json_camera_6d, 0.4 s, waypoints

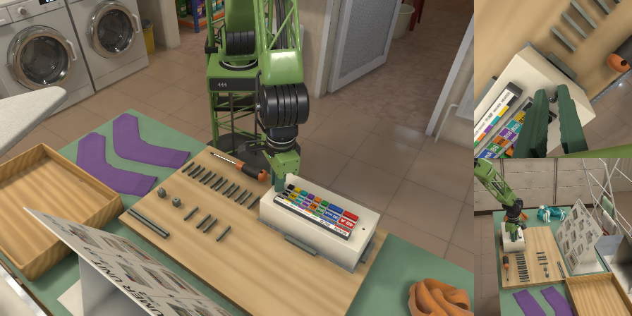R 99 74 864, 3 75 66, -31 -62 72, 14. Base. Camera 720, -3 -75 -66
{"arm": {"position": [0.099, 0.074, 0.864], "rotation": [-0.949, 0.225, -0.220, -0.314, -0.619, 0.720], "gripper": 0.014}, "base": [0.000, 0.000, 0.000]}

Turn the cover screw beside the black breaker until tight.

{"arm": {"position": [0.101, 0.077, 0.863], "rotation": [-0.621, 0.528, -0.579, -0.783, -0.394, 0.481], "gripper": 0.014}, "base": [0.000, 0.000, 0.000]}
